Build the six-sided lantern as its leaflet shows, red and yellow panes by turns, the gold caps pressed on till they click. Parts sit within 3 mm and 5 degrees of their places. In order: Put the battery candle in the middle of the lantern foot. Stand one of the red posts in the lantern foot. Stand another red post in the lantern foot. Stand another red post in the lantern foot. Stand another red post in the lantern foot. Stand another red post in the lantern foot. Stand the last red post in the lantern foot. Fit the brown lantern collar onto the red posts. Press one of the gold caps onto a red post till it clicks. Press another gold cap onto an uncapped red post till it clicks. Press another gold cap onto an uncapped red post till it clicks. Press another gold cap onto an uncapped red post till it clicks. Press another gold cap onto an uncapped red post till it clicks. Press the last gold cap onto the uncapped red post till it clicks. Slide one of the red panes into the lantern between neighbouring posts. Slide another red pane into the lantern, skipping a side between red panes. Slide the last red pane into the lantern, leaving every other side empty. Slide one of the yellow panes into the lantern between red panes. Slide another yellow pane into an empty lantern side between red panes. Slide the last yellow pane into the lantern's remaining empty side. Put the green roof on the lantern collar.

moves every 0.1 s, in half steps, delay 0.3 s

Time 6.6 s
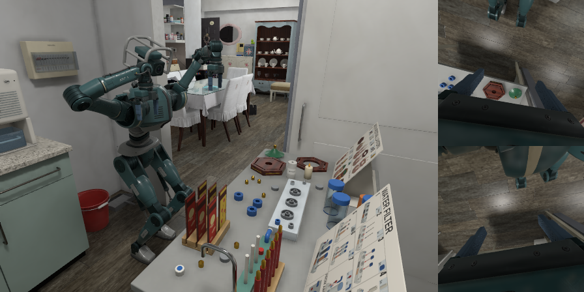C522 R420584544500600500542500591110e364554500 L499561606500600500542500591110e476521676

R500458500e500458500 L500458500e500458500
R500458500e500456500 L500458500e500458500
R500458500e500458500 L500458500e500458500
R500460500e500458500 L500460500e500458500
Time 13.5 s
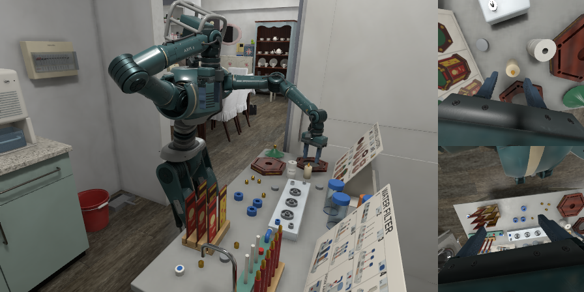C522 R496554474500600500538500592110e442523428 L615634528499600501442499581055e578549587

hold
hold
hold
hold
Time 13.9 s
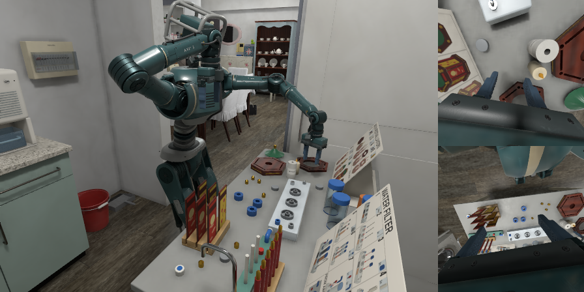C522 R496554474500600500538500592110e442523428 L615635528500600500442500581055e578550586

L493490507
L483480515
L468478532
L452484546
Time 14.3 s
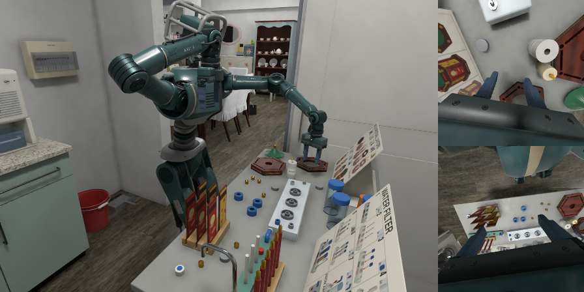C522 R496554474500600500538500592110e442523428 L615635528500600500442500581055e578550586

L447496550
L453506544e502492560
L470516528e502510542
L483520515
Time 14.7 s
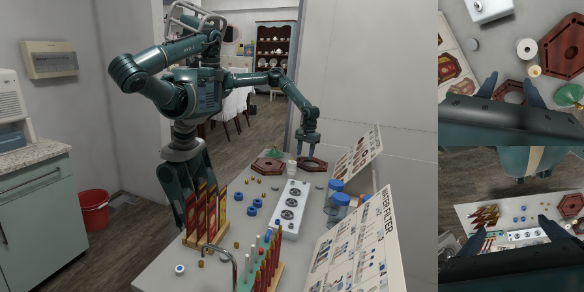C522 R496554474500600500538500592110e442523428 L608631536500600500442500581055e579544595

L492516505
L496510502
hold
hold
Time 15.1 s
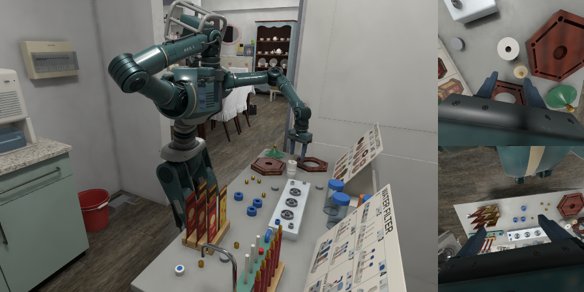C522 R496554474500600500538500592110e442523428 L602634541500600500442500581055e579543604

hold
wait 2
L489498510
L480496520500502500500
L479498522
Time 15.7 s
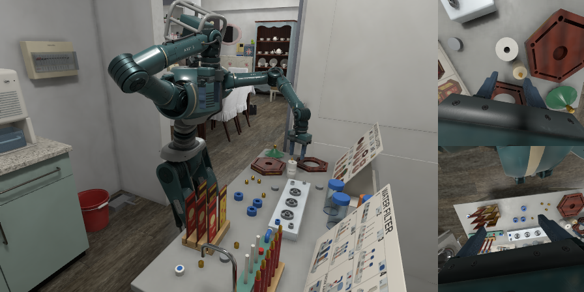C522 R496554474500600500538500592110e442523428 L602635541499600500442500581055e580544604

L486502515
L493504507
hold
L500500500
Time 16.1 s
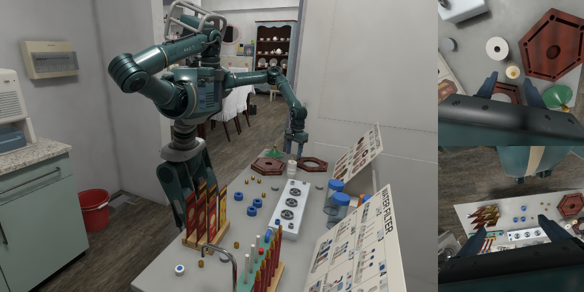C522 R496554474500600500538500592110e442523428 L598635545500600500443500582055e579543607

hold
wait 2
L500520500
L500540500
L499554502500498500500e504542498
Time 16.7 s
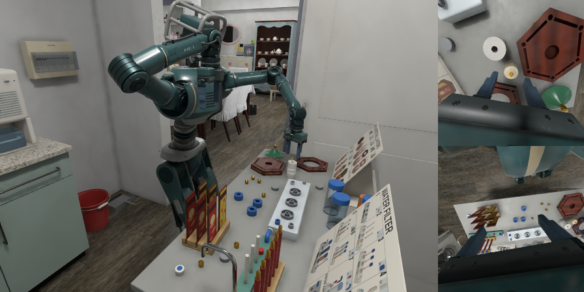C522 R496554474500600500538500592110e442523428 L598635545499600500443500582055e579543608

L500554500e503546499
L499542502
L500526500
hold
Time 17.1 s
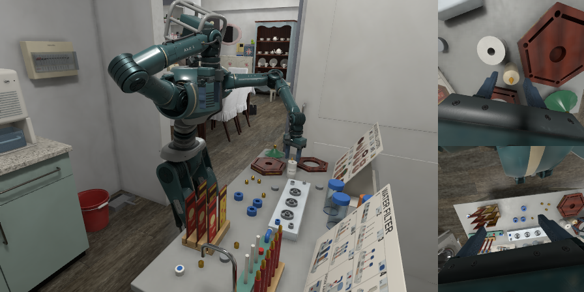C522 R496554474500600500538500592110e442523428 L598643545499600500442499581055e580547607

L500504500
hold
L500500500500500500460
L500500500500500500460
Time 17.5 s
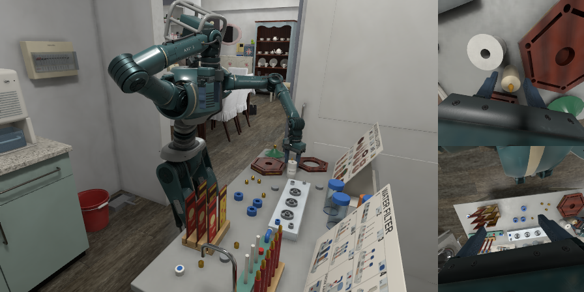C522 R496554474500600500538500592110e442523428 L598648545499600500442500581055e580552606

L500500500500500500460
L500500500500500500460
L500500500500500500465
hold
hold
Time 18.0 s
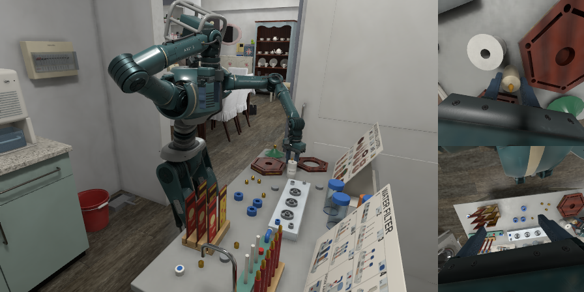C522 R496554474500600500538500592110e442523428 L598648545499600500442500581035e580552606

hold
L498480499
L496460500
L485444505
L468444513500502500500
L442454520
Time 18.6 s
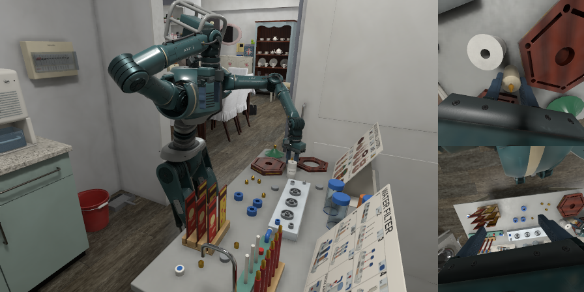C522 R496554474500600500538500592110e442523428 L597647545499600500442500581034e580552607

L422468526500504500500
L410478531e490468534
L410482531
L427496525501502503500
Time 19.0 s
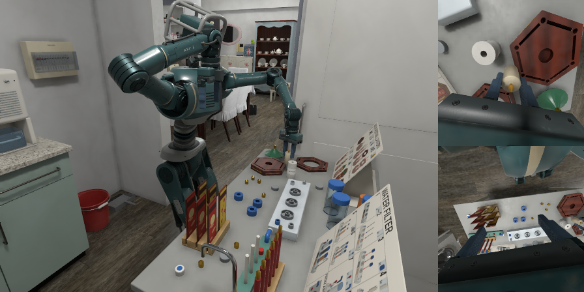C522 R496554474500600500538500592110e442523428 L591636547500600500443500582034e579544613

L449510517e499514516
L476524508e502534511
L491530504
L499526502
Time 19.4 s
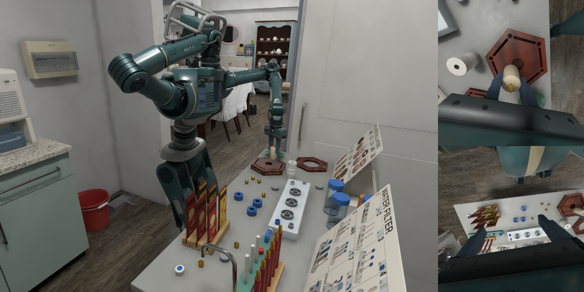C522 R496554474500600500538500592110e442523428 L574633554500600499444500583034e577539619

L500514500
L501506498
hold
hold
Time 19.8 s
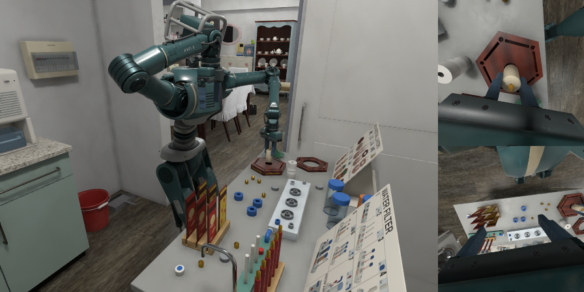C522 R496554474500600500538500592110e442523428 L570638555499600500444500583034e578545620

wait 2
L500504500
L501510503
L501518503
L500522500
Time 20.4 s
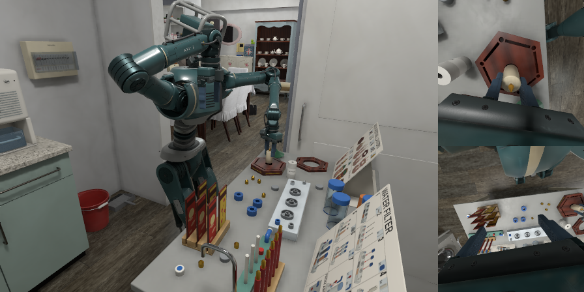C522 R496554474500600500538500592110e442523428 L570639555499600500444500583034e578545620

L500524500
L500522500
L500514500
hold
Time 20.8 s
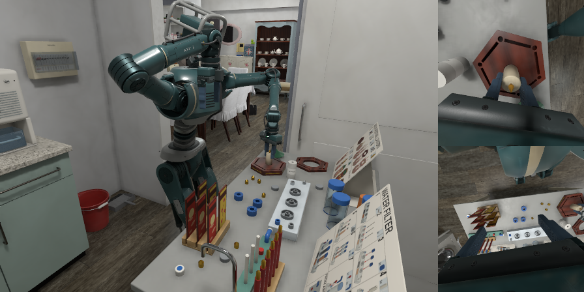C522 R496554474500600500538500592110e442523428 L570642555499600500444500583034e578547619

hold
hold
L500500500500500500521
hold
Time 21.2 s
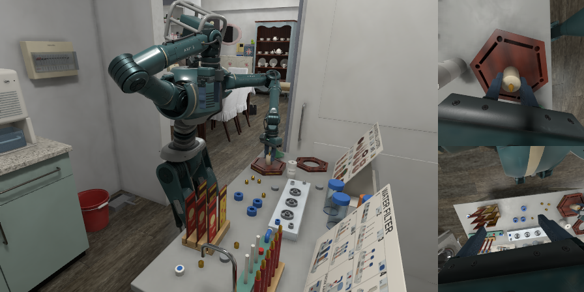C522 R496554474500600500538500592110e442523428 L570645555499600500444500583034e578549618

hold
hold
hold
hold
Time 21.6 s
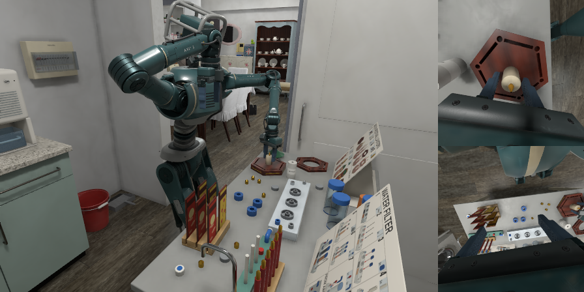C522 R496554474500600500538500592110e442523428 L570645555499600500444500583052e578549618

R505500492500498500460 L500490500
R513498475499492497460e505516492 L500474500
R527502453499484494460e511536483 L500450500
R541512431498476492460e507548481 L500428500500498500500
R550524413496472491460 L503412507500490500505
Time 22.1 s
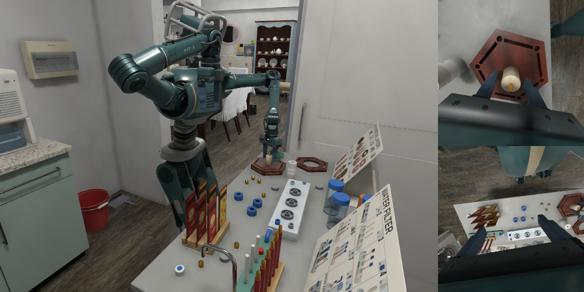C522 R496554474500600500538500593105e442523428 L570644555499600500444500583055e578549618

R554530407496470488460 L505406518500478500500
R556534403496468488461 L509408534500468500500
R558536404498466489500 L514412549500466500500
R559536403498466489500 L518418561502466501500e459468576
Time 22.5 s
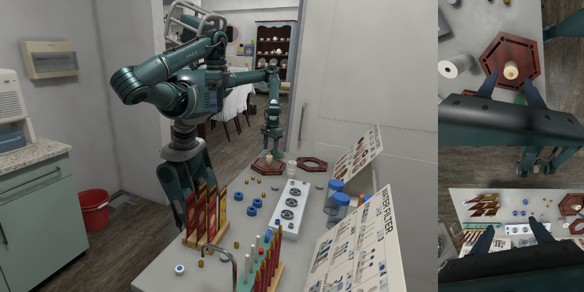C522 R504556461505600500523499597069e443532424 L571631555499600499442500582060e577541623

R558536404499468487500 L522426570502466501500e453476579
R555536405499468487500 L521432575502466501500
R555538405499468487500 L522436578500466500500
R557538406501468487500 L524438582502468501500
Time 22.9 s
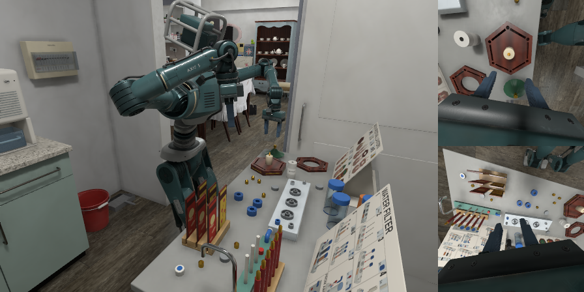C522 R515564441513599501500499600033e442539423 L574612565500600499425500566060e570534637

R558538404501466487500e525488497 L525442584502466501500
R557540406501466487500 L525446580502468501500
R556544408500468488500 L524454574502470501500
R554554414502468489500 L522466563502476501500
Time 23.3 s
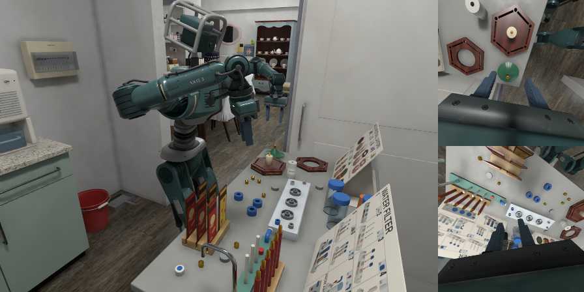C522 R526571421520598505478499597030e444541422 L578598581500600499411500546060e559534653

R552562417505468489500 L515482547503482499500
R546572427505468489500 L508496529503490499500
R539582437505468489500 L505500515
R530588453505468489500e574528502 L502500504500498500500
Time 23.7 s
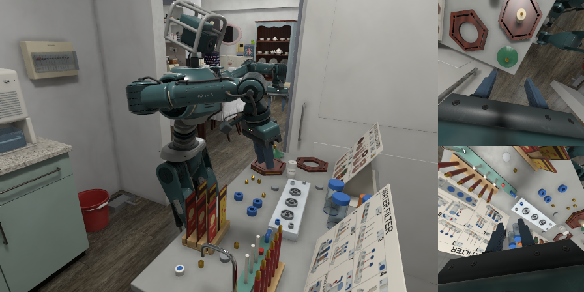C522 R538581402526596513455500589030e454538421 L583588596499600499404500526060e549538663

R522594469506470490500e571540504
R513584482504478493500e553542505
R507564493502488497500e532530506
R504538498
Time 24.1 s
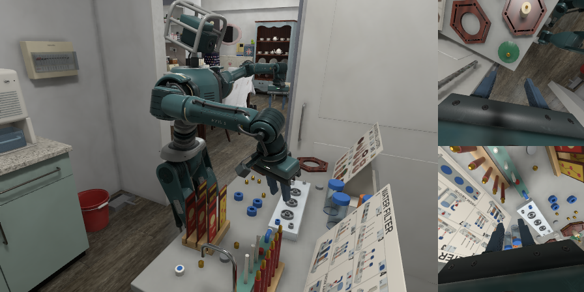C522 R545597389528593524436500577030e470542421 L584588600500600500402500522060e548540665

R502522501498498499500
R500510500
hold
hold
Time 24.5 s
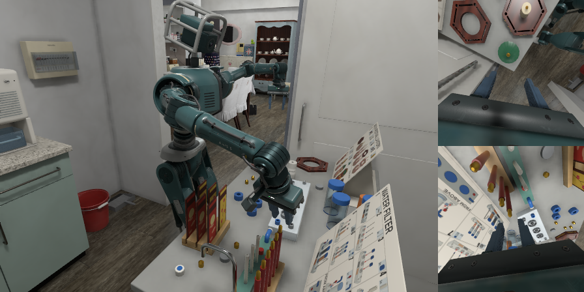C522 R547611387528591529428500569030e478549422 L584588600500600500402500522060e548540665

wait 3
R502502504
R505502508501502498500
hold
hold
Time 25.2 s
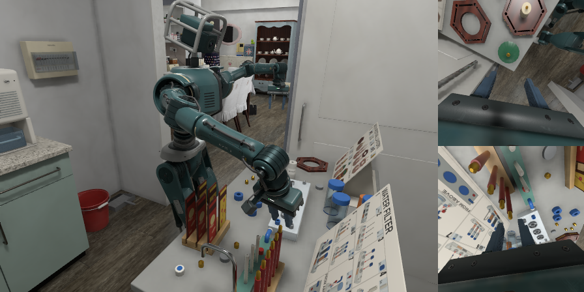C522 R547612387528592529428501569030e478549422 L584588600500600500402500522060e548540665

hold
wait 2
R500522500
R502546501501500503500
R502562501
